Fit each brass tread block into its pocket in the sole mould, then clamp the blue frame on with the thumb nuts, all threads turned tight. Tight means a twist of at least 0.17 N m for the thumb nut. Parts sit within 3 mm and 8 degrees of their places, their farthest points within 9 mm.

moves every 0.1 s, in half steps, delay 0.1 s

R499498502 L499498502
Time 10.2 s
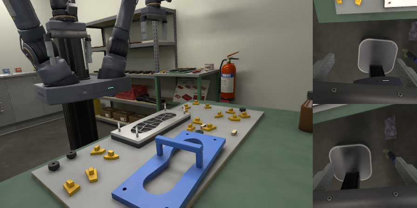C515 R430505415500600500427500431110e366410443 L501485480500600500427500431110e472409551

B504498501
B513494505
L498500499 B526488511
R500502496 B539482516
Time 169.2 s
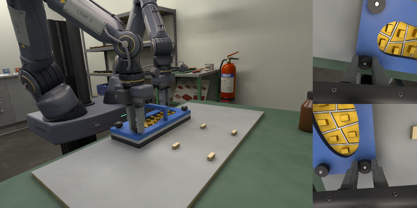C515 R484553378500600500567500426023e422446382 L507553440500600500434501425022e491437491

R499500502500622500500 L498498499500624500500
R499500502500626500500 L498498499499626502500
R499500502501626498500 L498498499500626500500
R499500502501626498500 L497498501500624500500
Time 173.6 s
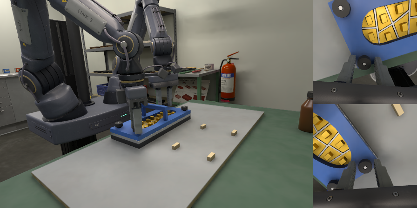C515 R484553378500600500544500410033e423445385 L507553440500600500416500446033e494438493

R499498502500378500500 L500500500499378502500
R499498502500376500500 L498498499500376500500
R497500501500376500500 L497498501500376500500
R498500499500374500500 L497500501500374500500
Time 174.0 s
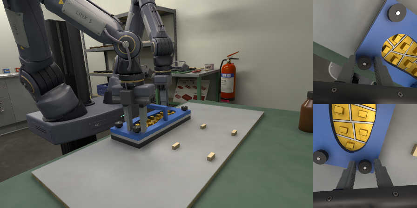C515 R484553378500600500597500475033e420448379 L507553440500600500487500401033e489436489

R500498500498374499500 L499500502500376500500
R499498502498376499500 L499498502500376500500
R499498502500376500500 L499498502500376500500e475496481
R499500502500380500500 L499500502500380500500
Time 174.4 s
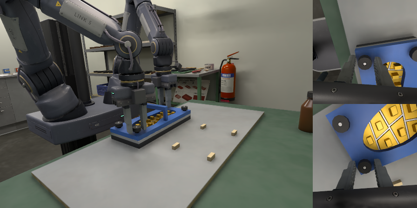C515 R484553378500600500581500559033e418451373 L507553440500600500568500427033e483435485

R499500502500392500500 L500500500500392500500
R497498501500412500467 L499498502500414500467
R497498501500448500500 L499498502500450500500
L499500502500480500500
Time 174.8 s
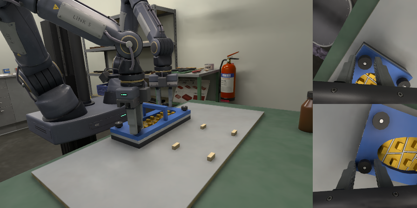C515 R484553378500600500524500597031e417455368 L507553440500600500599500487033e478434482

hold
hold
hold
R499500502500508500500 L497500501500510500500
R499500502500538500500 L497500501500538500500
